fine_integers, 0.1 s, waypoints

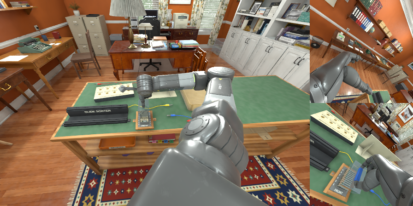R 376 -432 169, 0 0 -100, 65 -76 0, 29, tips 16 17 124, 15 76 126, 7 45 63, -10 43 56, -22 42 51. L 324 371 475, 71 -67 -20, -69 -72 0, 96, tips 15 12 123, 21 -106 124, 4 -106 125, -13 -107 122, -28 -104 102. Base. Head -55 43. Camera 32 -53 634, 42 -61 -68, -82 -57 1
37553,-43191,16852,29438,10841,-3,2889,1584,1658,12449,1497,7595,12562,663,4498,6312,-1042,4271,5616,-2193,4186,5070,32350,37058,47470,19772,-7898,16095,9600,1502,1199,12308,2111,-10566,12424,399,-10620,12530,-1256,-10690,12154,-2815,-10437,10222,0,0,0,-9596,7501

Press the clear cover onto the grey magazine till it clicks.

37611,-43148,15080,29485,10668,11,1407,1727,3504,12137,1740,5758,12210,664,4455,6315,-973,4215,5599,-2155,4186,5061,32376,37056,47461,19775,-7856,16069,9600,1500,1194,12310,2111,-10563,12425,399,-10616,12531,-1257,-10691,12154,-2816,-10435,10224,27,-25,-4,-9577,7498
